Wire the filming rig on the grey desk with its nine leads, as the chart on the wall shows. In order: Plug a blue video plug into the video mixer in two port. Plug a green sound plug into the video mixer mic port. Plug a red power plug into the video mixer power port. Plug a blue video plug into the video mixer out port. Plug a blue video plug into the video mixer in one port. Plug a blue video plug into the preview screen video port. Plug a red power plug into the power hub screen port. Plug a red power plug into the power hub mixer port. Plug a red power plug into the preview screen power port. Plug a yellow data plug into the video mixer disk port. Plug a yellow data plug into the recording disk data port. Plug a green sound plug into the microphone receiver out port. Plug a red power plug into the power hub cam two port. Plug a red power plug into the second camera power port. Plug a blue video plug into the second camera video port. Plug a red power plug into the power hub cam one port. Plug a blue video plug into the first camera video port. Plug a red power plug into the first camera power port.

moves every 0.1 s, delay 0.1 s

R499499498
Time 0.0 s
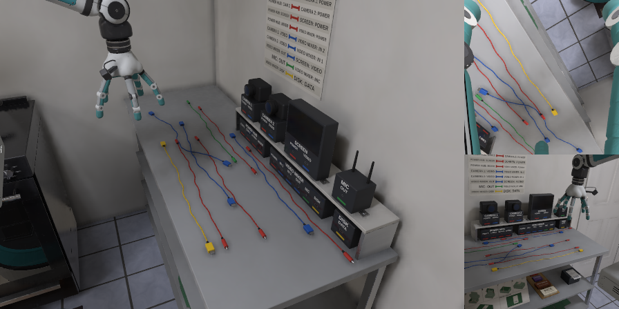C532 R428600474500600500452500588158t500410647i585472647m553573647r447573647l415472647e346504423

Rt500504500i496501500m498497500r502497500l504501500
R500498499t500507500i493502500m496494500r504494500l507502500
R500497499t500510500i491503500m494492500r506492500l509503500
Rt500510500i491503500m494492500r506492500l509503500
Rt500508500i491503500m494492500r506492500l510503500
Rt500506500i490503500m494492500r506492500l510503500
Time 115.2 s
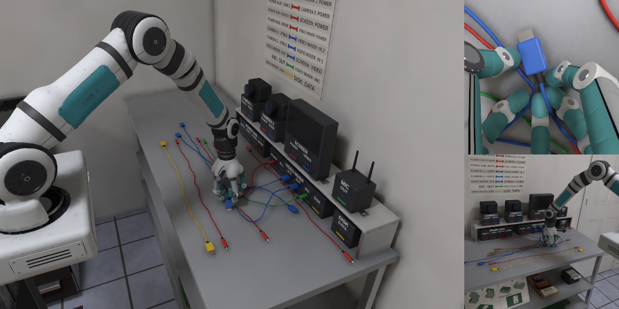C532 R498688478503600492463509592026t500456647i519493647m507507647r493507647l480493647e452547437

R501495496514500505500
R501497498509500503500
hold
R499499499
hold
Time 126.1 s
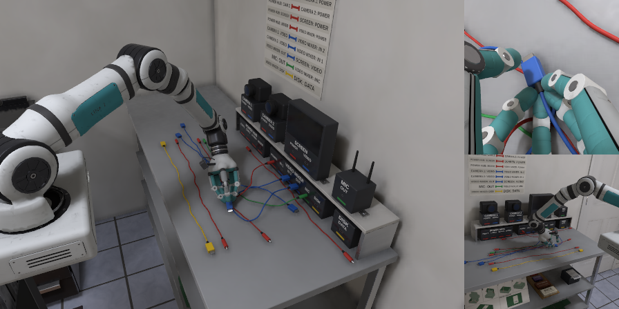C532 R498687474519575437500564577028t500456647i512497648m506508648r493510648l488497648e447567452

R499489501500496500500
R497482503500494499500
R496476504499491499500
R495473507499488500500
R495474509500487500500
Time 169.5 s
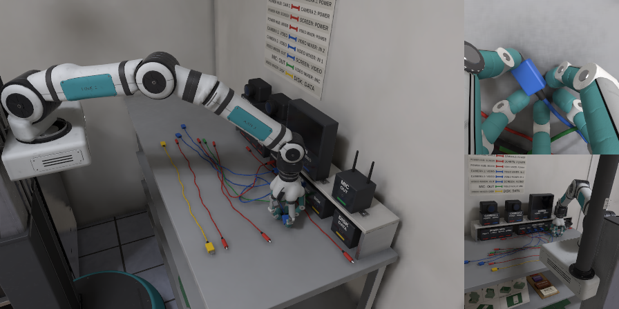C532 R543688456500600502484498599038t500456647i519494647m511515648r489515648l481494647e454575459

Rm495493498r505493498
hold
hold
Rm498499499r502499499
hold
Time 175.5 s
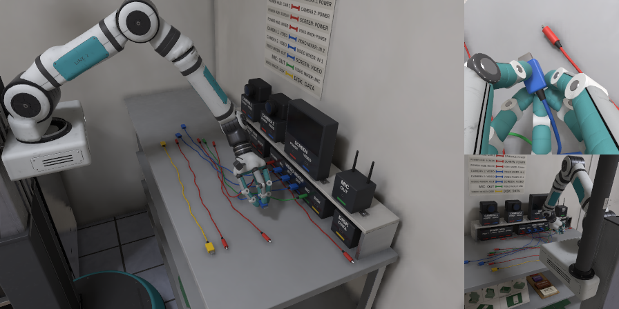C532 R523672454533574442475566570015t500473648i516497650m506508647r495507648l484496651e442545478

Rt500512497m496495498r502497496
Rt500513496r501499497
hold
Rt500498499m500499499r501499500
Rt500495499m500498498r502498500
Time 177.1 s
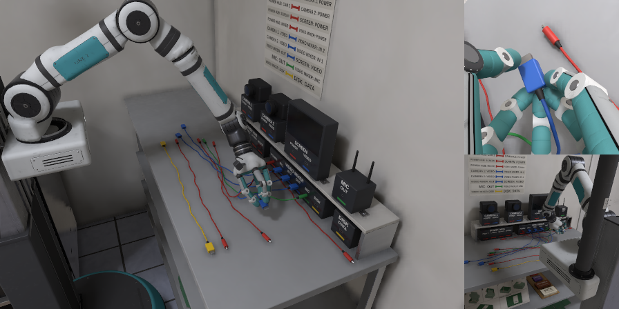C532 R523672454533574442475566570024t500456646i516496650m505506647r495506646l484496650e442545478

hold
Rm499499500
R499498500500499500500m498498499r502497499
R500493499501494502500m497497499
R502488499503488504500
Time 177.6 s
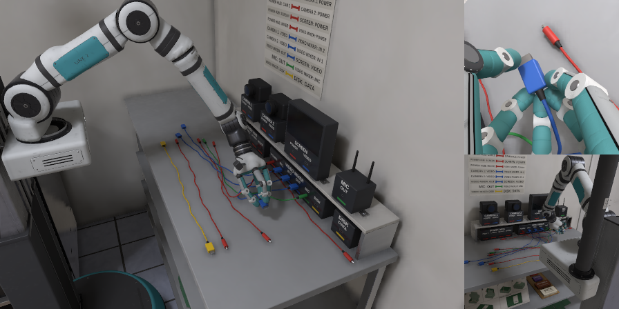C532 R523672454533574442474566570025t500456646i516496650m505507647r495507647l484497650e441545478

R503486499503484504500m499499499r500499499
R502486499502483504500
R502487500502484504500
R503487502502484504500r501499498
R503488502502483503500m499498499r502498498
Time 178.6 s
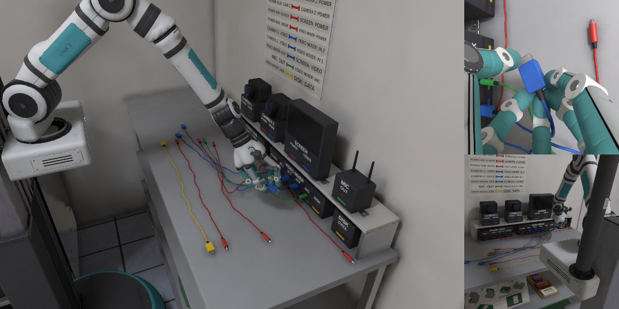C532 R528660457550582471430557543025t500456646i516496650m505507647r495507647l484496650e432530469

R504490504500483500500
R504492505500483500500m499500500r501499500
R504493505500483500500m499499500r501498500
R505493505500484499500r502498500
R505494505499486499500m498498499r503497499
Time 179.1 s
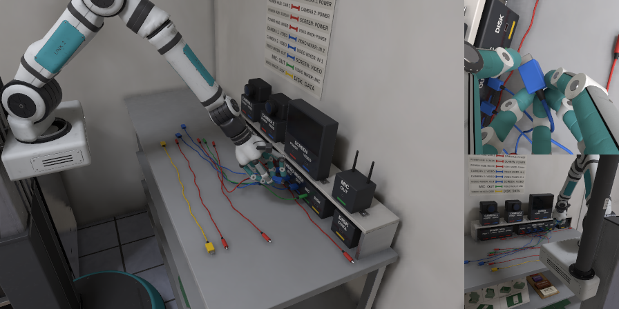C532 R530656461556582488420557518026t500456646i516496650m505507647r495507647l484496650e429527465

R504496504499488499500m498497499r503496498
R503497503500489499500m499498499r502497498
R503497502500491499500
R503496502499493499500
R502498502499494499500
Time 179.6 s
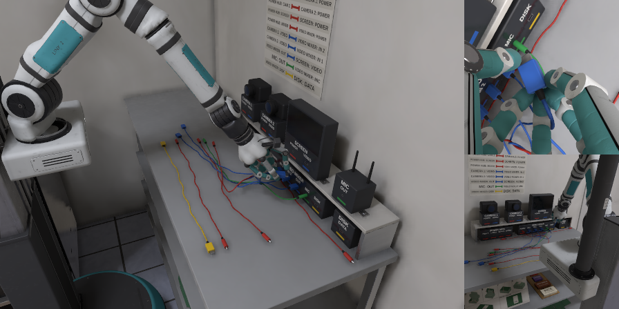C532 R533654463559581500419559499024t500456646i516496650m505507647r495506647l484496650e429527463

R501499502500494500500
R501498502500494500500
R501497502500494499500
R503498503499491498500
R506498505499487497500
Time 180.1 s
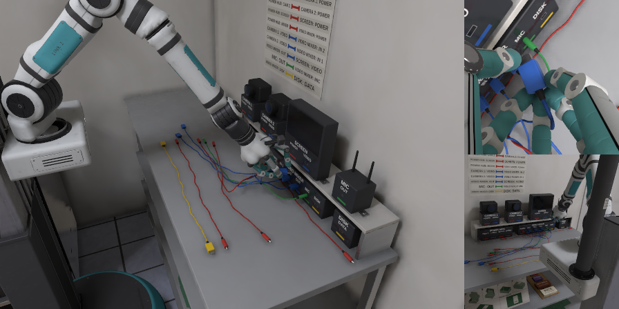C532 R535653465559580506421560489024t500456646i516496650m505507647r495507647l484496650e429527462

R508498506499484497500
R509499506498483497500
R516503509498486496500
R526507513499490495500
R525506512499494497500
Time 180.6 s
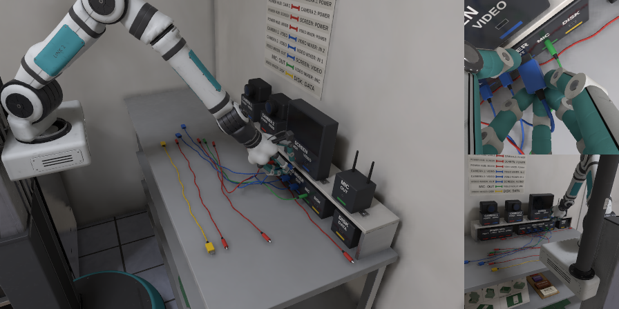C532 R541653469560577520431563466024t500456646i516496650m505507647r495507647l484496650e433531460

R518501507
R509498503
R502498501
hold
R499499500
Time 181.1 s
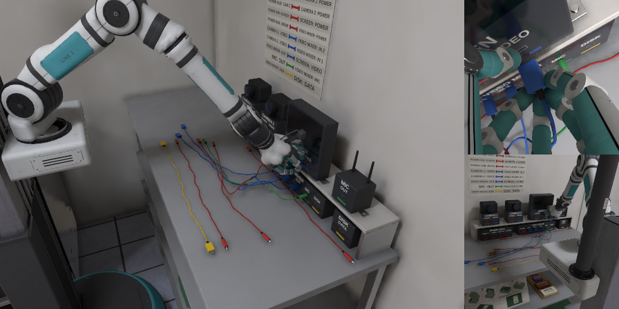C532 R549655474561576523434565462024t500456646i516496650m505507647r495507647l484496650e437536461

Rt500505501m499500499r500500499
Rt500507501r500500498
Rm499499498r500500498
Rm498498498r501499497
Rm498497498r502498498
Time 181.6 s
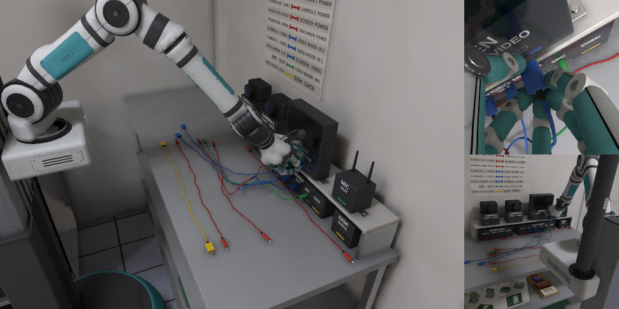C532 R549655474561576523434565462021t500463647i516496650m505507647r494508646l484497650e437537461

Rr502497499
Rm498496498r503495500
hold
Rm499500500r501499500
hold
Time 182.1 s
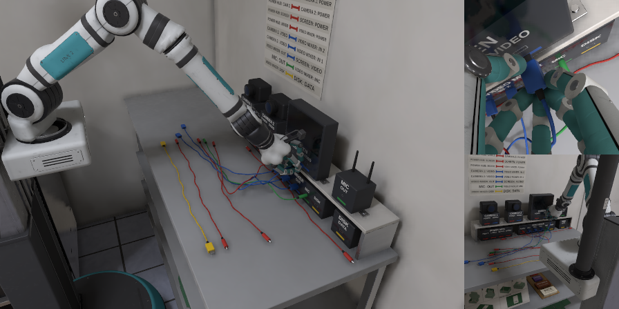C532 R549655474561576523434565462019t500463647i516496650m505506646r495506647l484496650e437537461

Rr501500498
Rm498499500
Rm498498500r501499498
Rm499498499r501499499
hold
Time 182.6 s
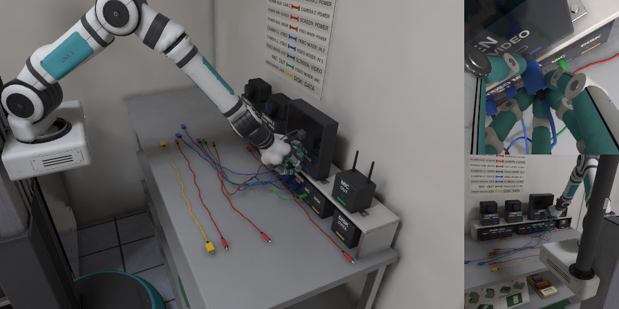C532 R549655474561576523434565462021t500463647i516496650m506507648r494508647l484497650e437537461

R500499501500500498500
R500500501500500497500m499499499r502498500
R501500501500500498500m499499498r502497500
R502499501m498498498r503496500
R503499502m498498497r503496498
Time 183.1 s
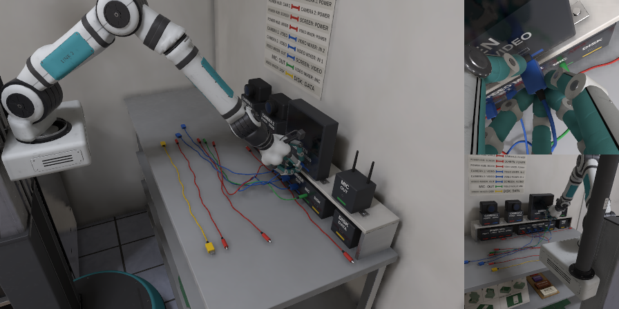C532 R550655474563574523436567462021t500463647i516496650m505507647r495507648l484497650e438537461

R504499502m497497497
R504498502m496497498r501499498
R503497502
R503498502501500497500m499499501r500499499
R503500502503499494500m499498500
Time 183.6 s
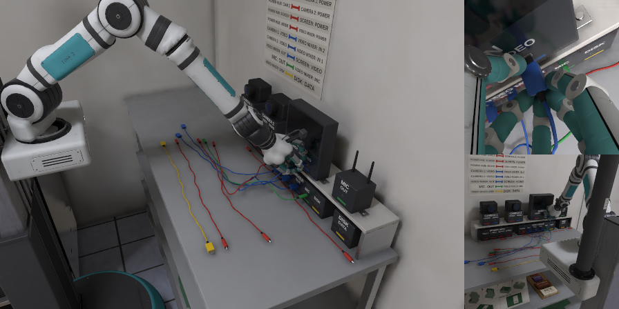C532 R552655475564574523436567462022t500463647i515498650m505508647r494508648l484499650e438538462

R502500501504499492500m499497499
R501499500504499490500i489499495m499494497r502497497
R501499500504499489500i489498496m499492496r502497498
R503498501503499492500m499491495r502498499
R505497502
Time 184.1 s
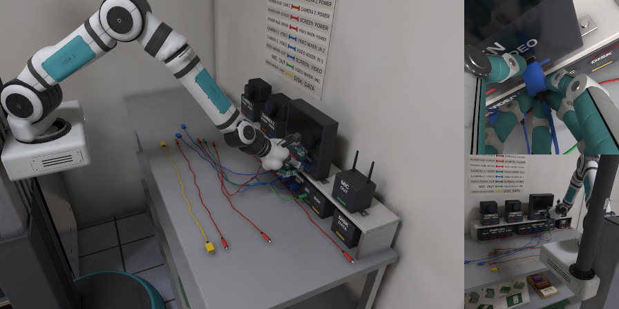C532 R552656475573562529447578467022t500463647i516498650m505508647r494508647l484498650e440540460

R507495503
R508495504500500498500
R509495504
R510494505m497496498r503496497
R505496503m495494497
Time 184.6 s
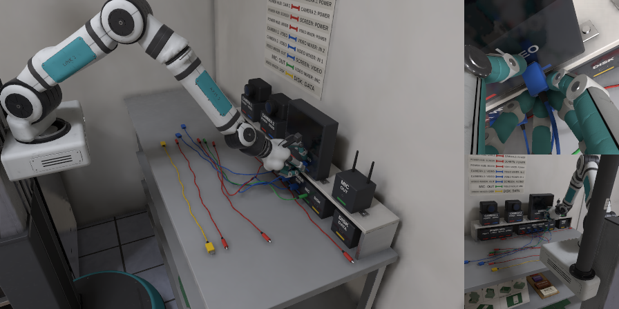C532 R554656476574561529448579467022t500464646i516499650m506509648r494509648l485500649e440541460

R500497501m494492496r504494495
R497498499t500499500m494490495r504495497
R495499498t500499500m493489493r503498498
Ri488500495m493489492r503499499l512502494
R497498499m499501500
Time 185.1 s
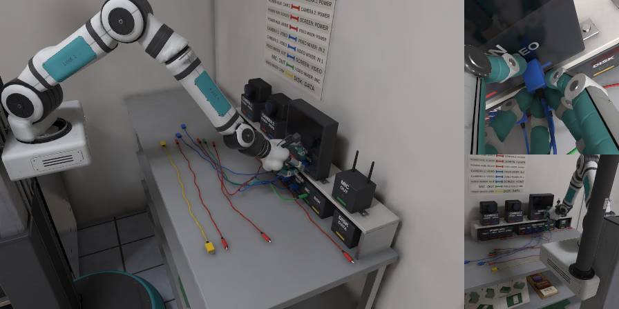C532 R553656475575560529449579467020t500463647i516496651m505505647r493506647l485496650e440540460

Rr503501500
hold
Rt500510500i498499496m504508500r497507500l502499496
Rt500511500i511495494m509514499r492514499l488494495
Ri512495493l487494494
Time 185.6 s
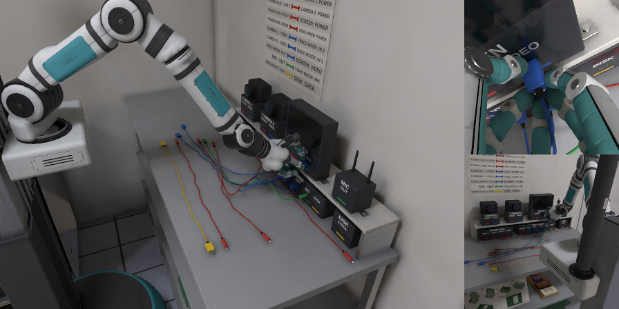C532 R553656475575560529449580467022t500468647i517495649m508510647r492510647l484496649e440540460

Ri512495495r494509500l488495496
Ri504499501l496499501
Ri499500503m501502500l501501502
Ri497501503l503501502
hold
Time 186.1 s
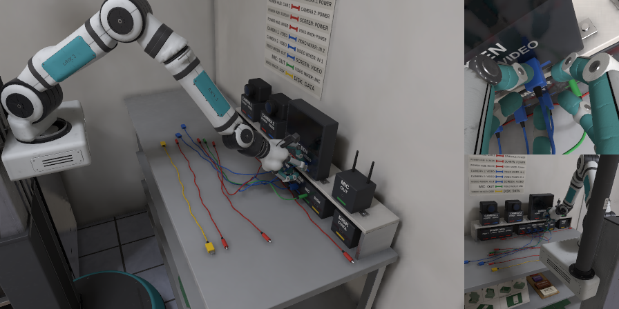C532 R552656475575560529449580467036t500474647i527491646m515521647r485521647l473491646e440540460

hold
R497496499t500499500i501500500m501502500r499501500l499500500
R494491498t500495500i505499500m503504500r497504500l495499500
R490484496t500492500i508498500m505507500r495507500l492498500
R485477495t500490500i510497500m506508500r494509500l490497500
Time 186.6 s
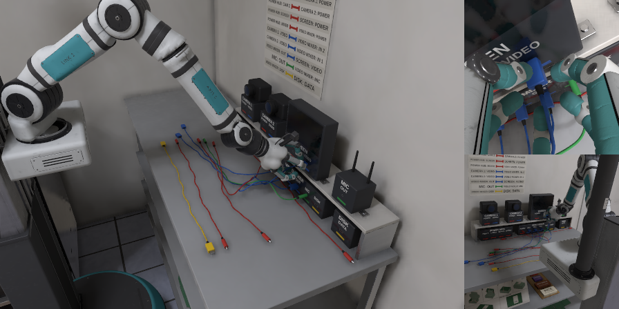C532 R551653474575560529449580467042t500471647i528491647m517523646r483523647l472491646e439538459

R478471492t500489500i511496500m507509500r493509500l489496500
R472471489t500490500i510497500m506509500r494509500l490497500
R465480487
R460491485
R458496484m501501500r499501500
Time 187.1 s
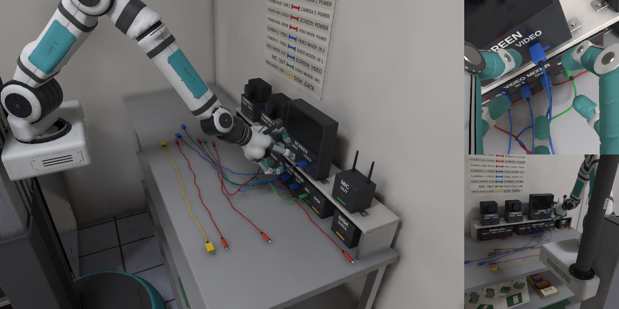C532 R536641468575560529449580467071t500456647i541487647m525535647r475535647l459487646e427525457

R458496484
R458496484
R461496485
R476497491
R492499497
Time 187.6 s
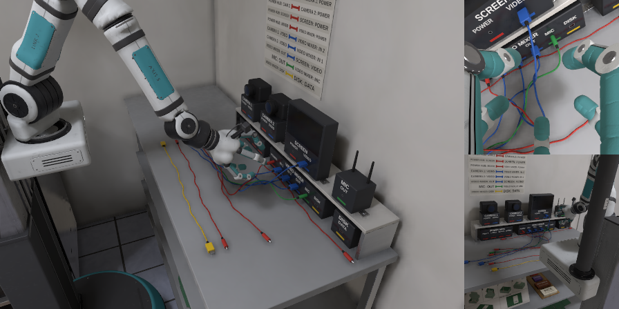C532 R515639459575560529449580467072t500456647i542487647m526536647r474536647l458487646e415517453

hold
R500500500
B500499500
B499493500
B498483500
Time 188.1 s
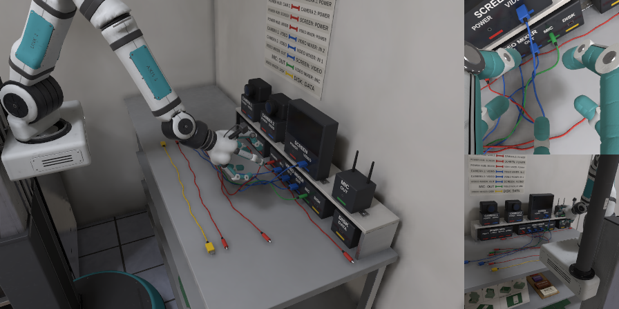C532 R515639459575560529449580467072t500456647i542487647m526536647r474536647l458487646e414516452

B496471499
B494460499
B493451499
B493446499
B493444499
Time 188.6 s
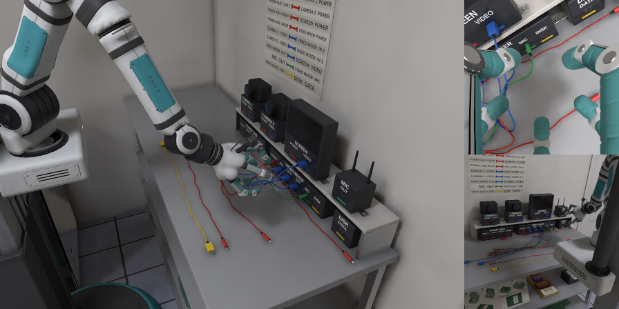C532 R520639438575560529449580467072t500456647i542487647m526536647r474536647l458487646e419516435

B493446499
B493449499
B494455499
B495464499
B497476499
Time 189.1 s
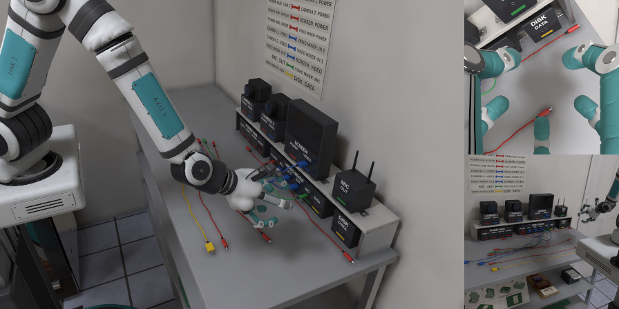C532 R528639410575560529449580467072t500456647i542487647m526536647r474536647l458487646e427516407

R498498503500500500500 B499488500
hold
hold
hold
hold
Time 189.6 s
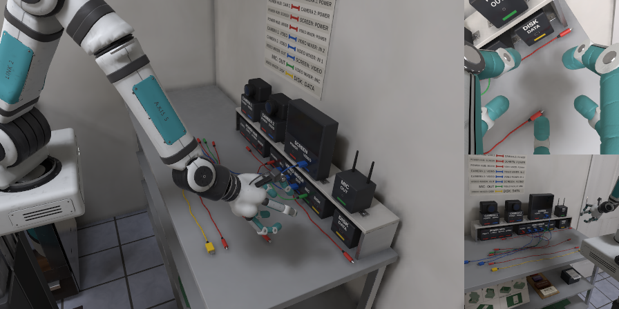C532 R529639407575560529449580467072t500456647i542487647m526536647r474536647l458487646e428516401

hold
hold
hold
R498498503500500501500t500501500i499500500
R494496519502501505500t500504500i496501500m498497500r502497500l503501500
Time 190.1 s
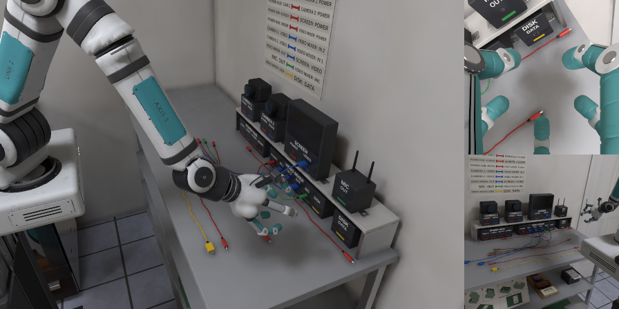C532 R529639407575560529449579468072t500456647i542487647m526536647r474536647l458487646e429516401

R489494537503502510500t500505500i495501500m497496500r503496500l504501500
R487495545502500511500t500505500i495502500m497496500r503496500l504501500
R486499547501498509500t500505500i495502500m497496500r503496500l504501500
R486502546501498508500t500505500i495502500m497496500r503496500l504501500
R487503546500497507500t500505500i495501500m497496500r503496500l504501500
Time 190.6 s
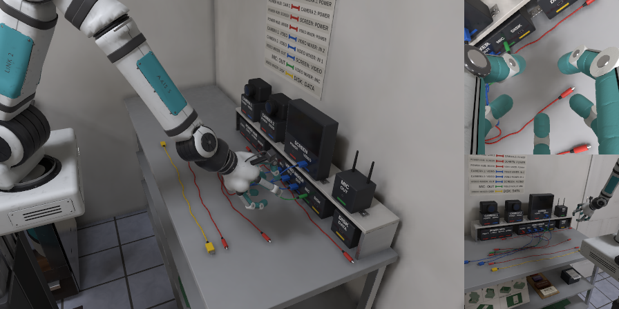C532 R522638428564571530436571470059t500463647i535489647m522531647r478531647l463488646e423512409

R487504546500496506500t500505500i495501500m497496500r503496500l504501500
R487504547500496506500t500505500i495502500m497496500r503496500l504501500
R487505547499496505500t500505500i495502500m497496500r503496500l504501500
R488506546499495504500t500505500i495502500m497496500r503496500l504501501
R488507546499495504500t500505500i494502500m497496500r503496500l504501501
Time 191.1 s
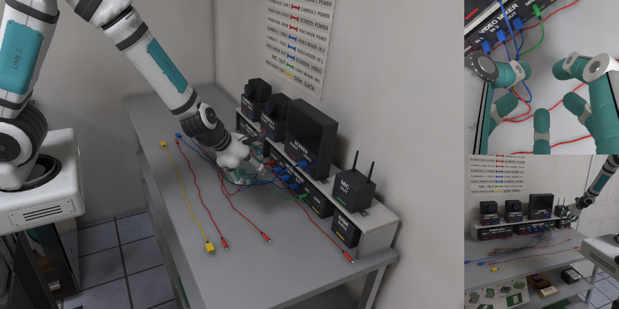C532 R515641454554578533431563464044t500471647i528491647m518525647r482525647l469490646e421511419

R488507546498495504500t500505500i494502500m497496500r503496500l505502500
R489507546498496503500t500505500i494502500m497496500r503496500l506502500
R489507546499496502500t500505500i494502500m497496500r503496500l506502500
R489508546499496502500t500505500i494502500m497496500r503495500l505502500
R490509546498496502500t500505500i494502500m497496500r503495500l506502500
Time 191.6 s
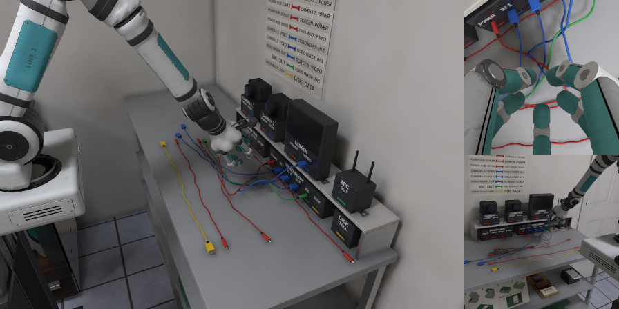C532 R508646480546582534431557456029t500479647i520494647m514519647r486519647l476492647e422514430

R491509546498497501500t500505500i494502500m497495500r503495500l506502500
R492510546499498500500t500505500i494502500m497495500r504495500l506502500
R493510546499498500500t500505499i493502499m497495499r504495499l506502499
R494510545t500505500i493502499m496495500r504495500l506502500
R495510543500499499500t500505500i493502500m497496500r503495500l506502500
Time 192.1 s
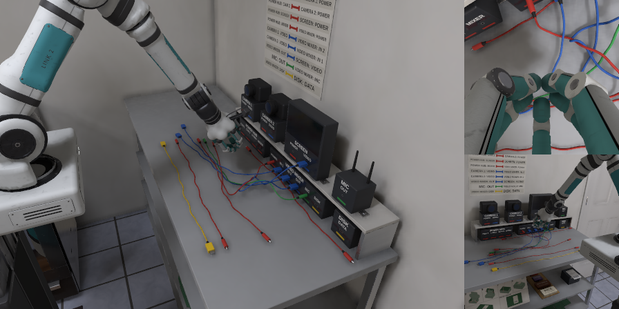C532 R502652506544584533432555451013t500487646i511497647m509512647r492512647l484495647e424520444

R496510541500499498500t500505500i493502502m497496500r503496500l506502500
R498511541500501497500t500506499m496494499r504494500l507502499
R500513543501502497500t500507498m496494499r505493501l508503500
R502514545501503497500t500507499m495492501l509503501
R505515545502504496500t500506497i490502495m495492496r505493495l509503496
